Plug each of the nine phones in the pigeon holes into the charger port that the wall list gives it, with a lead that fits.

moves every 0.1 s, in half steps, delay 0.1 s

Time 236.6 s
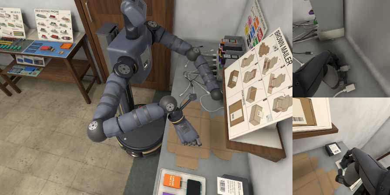C551 R542689343531594514542500409013t517528606i517567608m506543574r490540566l478539560e439662340 L628757443550585485478496402013t517472606i517433607m506456575r490459566l479461560e566688492

L498510499504498499500i500500501
hold
hold
L498510499496500501500t500496501i500504501
L498510499494500501500i500505500
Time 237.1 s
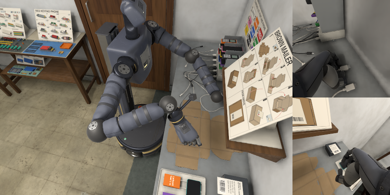C551 R542689343531594514542500409013t517528606i517567608m506543574r490540566l478539560e439662340 L628757443551585490480500402013t517472606i517433608m506456575r490459566l479461560e563688488

Lt500496500
L500512498t500497500i501505500
L500512498498500500500i501504501
Li501504501
Lt500498498i500503498m500500499l500500499
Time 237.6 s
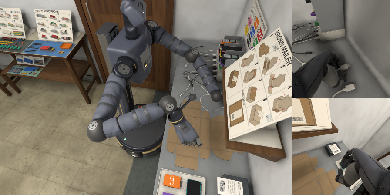C551 R542689343531594514542500409013t517528606i517567608m506543574r490540566l478539560e439662340 L628757443551585488480498402005t518468607i519439608m506456575r490459566l479461560e564688490

L500508498t501489494i502511494m500500497r500500497l500500497
L498490499500500500500t502482490i503517490
L497468497502500500500t502481489i503518489m500500497
L500454498t502482490i503517490m500500497r500500497l501499498
L500456500503500497500t501486493i502513493m500500497l501499498
